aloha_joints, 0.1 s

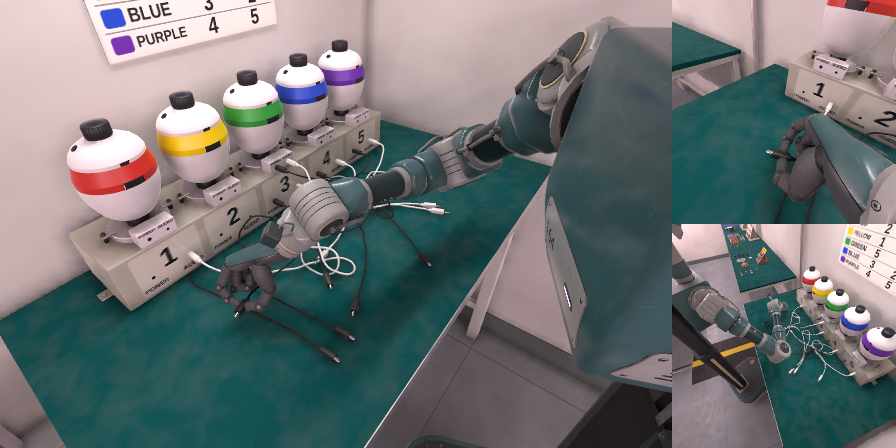R joints 24 44 -48 118 -157 60 -103, 500 -55 43, 7 46 -88, 99 -15 0, 1, tips 18 34 107, 21 55 108, 7 45 63, -10 43 56, -22 42 51. Torso joints 704. Base. Camera 229 282 538, 22 -75 -62, -97 -26 -3
[0.425, 0.760, -0.833, 2.060, -2.747, 1.042, -1.805, 0.02, 0.018, 0.034, 0.107, 0.021, 0.055, 0.108, 0.007, 0.045, 0.063, -0.010, 0.043, 0.056, -0.022, 0.042, 0.051, 0.704, 0.000, 0.000, 0.000]

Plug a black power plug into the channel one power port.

[0.423, 0.760, -0.833, 2.066, -2.750, 1.046, -1.802, 0.00, 0.020, 0.046, 0.100, 0.021, 0.045, 0.102, 0.007, 0.045, 0.063, -0.011, 0.043, 0.056, -0.022, 0.042, 0.051, 0.704, 0.021, -0.006, 0.086]
